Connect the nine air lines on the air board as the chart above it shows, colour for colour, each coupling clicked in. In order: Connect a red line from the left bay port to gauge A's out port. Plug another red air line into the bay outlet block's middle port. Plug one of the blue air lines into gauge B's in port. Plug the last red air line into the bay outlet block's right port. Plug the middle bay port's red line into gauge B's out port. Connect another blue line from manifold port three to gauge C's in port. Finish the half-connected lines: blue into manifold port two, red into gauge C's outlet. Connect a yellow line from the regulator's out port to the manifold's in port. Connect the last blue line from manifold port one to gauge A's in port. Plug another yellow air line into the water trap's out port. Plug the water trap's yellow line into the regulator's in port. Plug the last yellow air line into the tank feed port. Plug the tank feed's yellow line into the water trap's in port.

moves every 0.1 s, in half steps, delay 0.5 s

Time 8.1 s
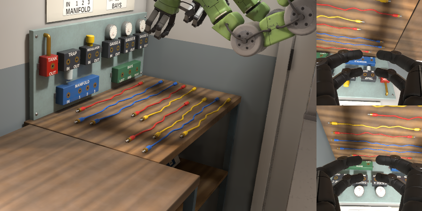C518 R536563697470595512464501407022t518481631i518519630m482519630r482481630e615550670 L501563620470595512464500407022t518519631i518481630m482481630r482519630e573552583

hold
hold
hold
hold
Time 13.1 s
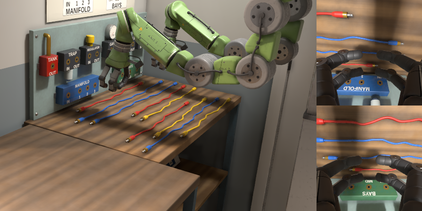C518 R506619730484599506459500409022t518481631i518519630m482519630r482481630e578581693 L461619639485599507458500409022t518519631i518481630m482481630r482519630e534581602

R482504514 L479504509
R494500503 L494500503
hold
hold
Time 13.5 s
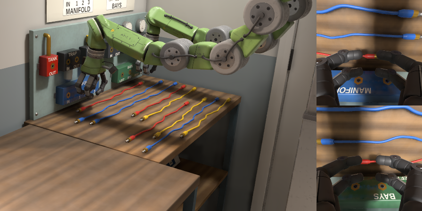C518 R492629744491600503457499410022t518481631i518519630m482519630r482481630e564570703 L443629646491600504455500411022t518519631i518481630m482481630r482519630e518570610

R504500499 L502500498
R502514498 L502514498
R502528498500502500500 L502528498
R502542498 L504542499500500502500
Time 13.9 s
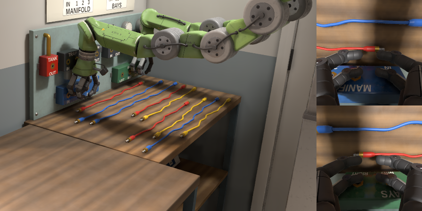C518 R488630747491600504457500410022t518481631i518519630m482519630r482481630e561567705 L439630648491600505454500411022t518519631i518481630m482481630r482519630e514567611

R504550499502502502500 L504550499
R504544499 L504546497
R506534497 L506532497
R515516492500500500500 L517516492
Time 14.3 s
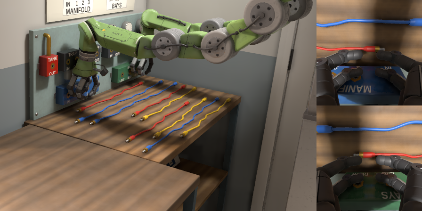C518 R488633747491599504457500410022t518481631i518519630m482519630r482481630e561568705 L439633648491599505454500411022t518519631i518481630m482481630r482519630e514568611

R528506485 L530506486
R541502479 L541502481
R547502476 L545502477
R547500478i500501501 L545498477i500499501
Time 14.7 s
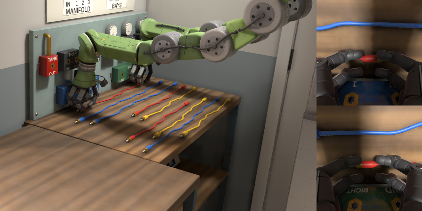C518 R488643748490599505455500410022t518481631i518519630m482519630r482481630e561570705 L439643648490599505454500411022t518519631i518481630m482481630r482519630e514570611

R543494481t500499501 L541494479
R528480487 L526480487500498500500
R511464493500504500500 L513464496500494498500e504498500
R502462496498520498500 L506462501500480498500e491490507
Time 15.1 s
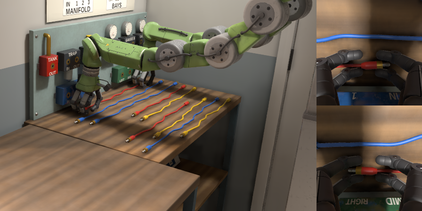C518 R494644745490599505455500410021t518482630i518518630m482519630r482481630e568579701 L445644645490599505454500411021t518519630i518481630m482481630r482519630e522579607

R499472496498536498500e486484502 L503472504499464496500
R497480494496552498500e482488502 L503482506499448496500
R499488492497562496500e484482502 L503486504500438496500e493488509
R499488492496566498500 L505488505500434496500
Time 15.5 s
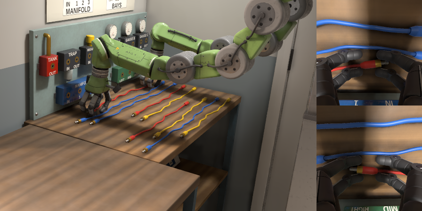C518 R501641741490599505455500411022t518481631i518519631m482519630r482481630e574583698 L451641642489599505455500411022t518519631i518481631m482481630r482519630e527583605

R501490490496568498500 L505490505501432494500
R499490492496568498500e490486503 L505490505501432494500e487464510
R499488494496566500500e487496504 L505488507502434496500e489464509
R499490494494568499500e491500505 L505490507502434496500e489472507
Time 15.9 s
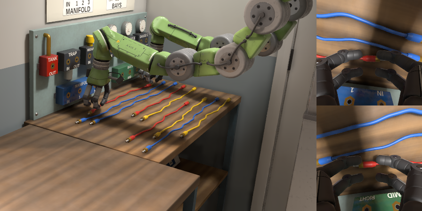C518 R500636740493600506430499429022t518481631i518519631m482519630r482481630e571580698 L452636643491600501485500401022t518519631i518481631m482481630r482519630e526581607

R499490492494568499500 L505492505502432496500
R499490492494566499500 L505490505504432497500
R499488494496564501500 L505488505504436497500
R501492494496554501500 L506490501504448499500
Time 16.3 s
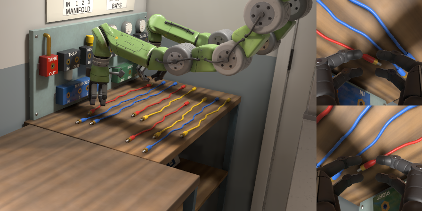C518 R500634739498600506406500466022t518481631i518519631m482519630r482481630e569577698 L452634644494600498529500404022t518519631i518481631m482481630r482519630e524576609

R503494494498538502500 L506494501502462500500
R502494496500520500500 L504498500500480498500
hold
L502498498500500500500
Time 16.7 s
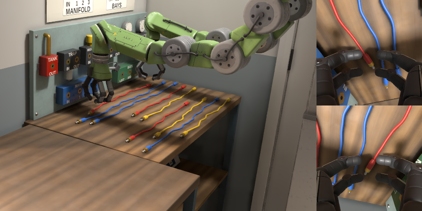C518 R499632738500600502402500522022t518481631i518519631m482519630r482481630e567574699 L453632646498600499576501435022t518519631i518481631m482481630r482519630e523570610

R502500498
hold
R502500498 L502500498
R500508500500506502500 L498508500500494500500
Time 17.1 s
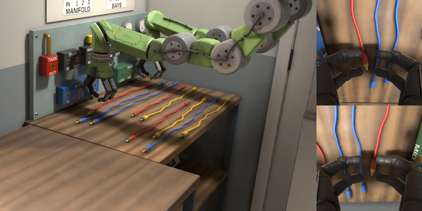C518 R499631737500600501411500545022t518481631i518519631m482519630r482481630e567573699 L454631646500600500589500455022t518519631i518481631m482481630r482519630e522569610

R494520501498512502500e489504507 L494520501502486500500
R489534505498516500500e483502510 L489532507502480500500e492506501
R487542506500518500500 L487544506500478500500
R489540505500514500500 L489538507500484500500
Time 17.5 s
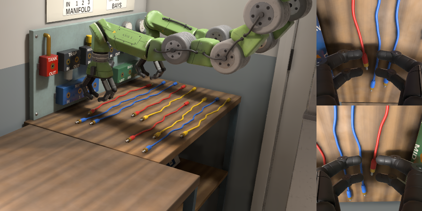C518 R499631737500600501410500545022t518481631i518519631m482519630r482481630e567573699 L454631646499600500589500455022t518519631i518481631m482481630r482519630e523569610

R496534500500508502500 L498534502500492500500
R502524498 L502524498
R504514499 L504514499502498502500
R504504499 L504506499
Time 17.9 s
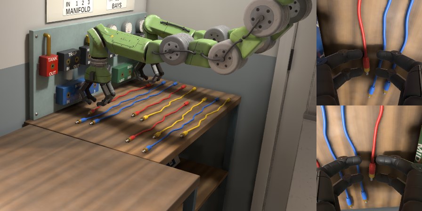C518 R497637738500600499415500553022t518481631i518519631m482519630r482481630e565574700 L452637647500600500594500465022t518519631i518481631m482481630r482519630e521570610

hold
hold
Rt500500499 Lr500501501
Rt500503500i500497500m500498501r500502501 Lt500497500i500503500m500502500r500498501
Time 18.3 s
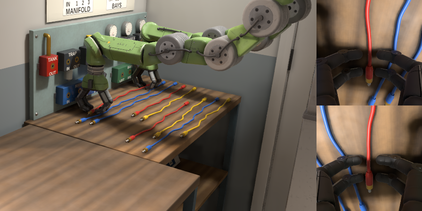C518 R495644738499600499418500557023t518481631i518519631m482519630r482481630e564575701 L450644648500600500596500471022t518519631i518481631m482481630r482519630e518570612

Rt500505500i500495500m500495500r500504501 Lt500495500i500505500m500505500r500496500
Ri500495500 Li500505500r500495500
Rt500504500i500495500m500495500r500505500 Lt500496500i500505500m500505500r500495500
Rt500504500i500495500m500495500r500505500 Lt500496500i500505500m500505500r500495500
Ri500495500m500495500r500505500 Li500505500m500505500r500495500
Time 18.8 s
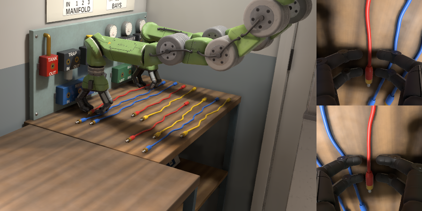C518 R495644738499600499418500557022t518481630i518519631m482519630r482481630e563575701 L450644648500600501596500471022t518519631i518481631m482481630r482519630e518571612

Rt500504500i500495500m500500499r500501500 Lt500496500i500505500m500499500r500500499
Rt500504499i500495499m500501499r500501499 Lt500496500i500505500
Rt500504499i500495499 Lt500496500i500505500
Rt500505499i500495499 Lt500495499i500505499
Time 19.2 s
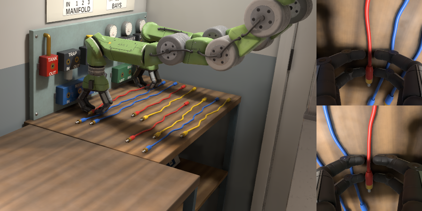C518 R496644738499600499418500557011t518486631i518513631m482513631r482484631e563575701 L451644648500600500596500471011t518514631i518487631m482487631r482515631e518570612

Rt500500499i500494499r500501500 Lt500500499i500506499r500500501
Rt500503498i500494497m500495498r500505498 Lt500496497i500507496m500506497r500495498
Rt500512492i500483488m500483490r500517490 Lt500488491i500518487m500518489r500483490
Rt500519486i500475478m500474481r500527481 Lt500480486i500526478m500526481r500474482
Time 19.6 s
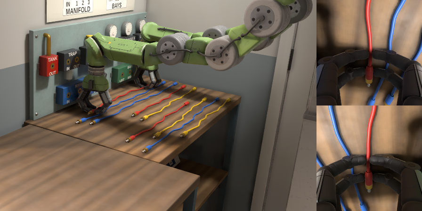C518 R496644738499600499418500557003t518489631i518508631m482513630r482484631e563575701 L450644648500600501596500471003t518511632i518492631m482486631r482515630e518570612

Rt500521484i500472475m500473479r500529479 Lt500479484i500528475m500527479r500472479
Rm500475481 Lr500473481
hold
hold
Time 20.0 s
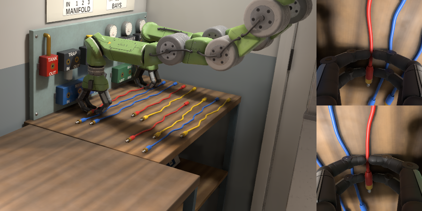C518 R496644738499600499418500557001t518489631i518506631m482511629r482485630e563575701 L450644648500600501596500471001t518511631i518494630m482489629r482514629e518570612

R502496500 L502494500t500480484
R502484498 L502482500500502500500i500528476m500527480
R507470495500496500500 L508464499500504502500
R511456491502492500500 L516446502502508502500
R508454487502482502500 L520440515501520504500
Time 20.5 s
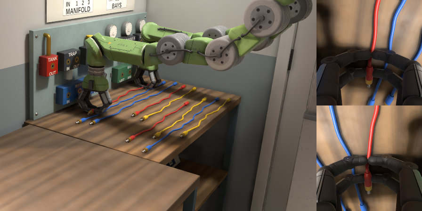C518 R496644738499600499418500557000t518491630i518506630m482509628r482486629e563575701 L450644648500600500596500471000t519510630i518495630m482489629r482512628e518571612

R498460484500470502500 L521440529503532508500
R494472481500456502500e490486501 L527446544505546511500e525510511
R493484477502446502500 L534452553506558513500
R495492473502442502500 L538456555509562511500
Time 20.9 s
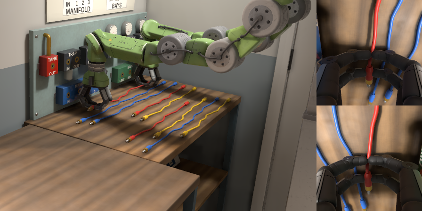C518 R496640738499600499417500556000t518491630i518506630m482509628r482486629e564575701 L451639648499600500595501469000t519510630i518495630m482489629r482512628e520570611

R496490471501438504500 L540456553511562511500
R498492468500436504500 L540454553513562510500
R500494468500436504500 L540456553515562508500
R498494469500438504500 L538456555515562506500
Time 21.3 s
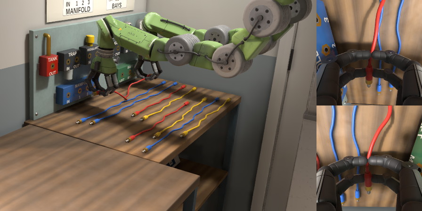C518 R495633734498600500405498532000t518491630i518506630m482509628r482486629e565573699 L456627656493600505583509444000t519510630i518495630m482489629r482512628e525570612

R496494471498438504500 L536456553516562504500
R496494469498436504500 L536456553516562502500
R497494471498436504500 L536456555518562500500
R497494473498440502500 L536456553518562498500
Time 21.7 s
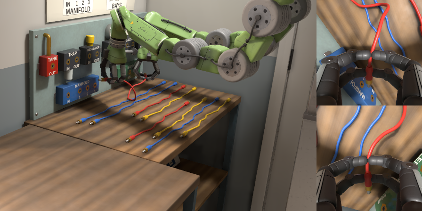C518 R494631727495600499402494480000t518491630i518506630m482509628r482486629e567577695 L465616670490597520541523412000t519510630i518495630m482489629r482512628e533573613

R495492477498444502500 L534458549516560498500
R496496485498452502500 L523464541513550496500
R493498491498464502500 L512472534511540495500
R487498494498476502500 L501484528508526497500
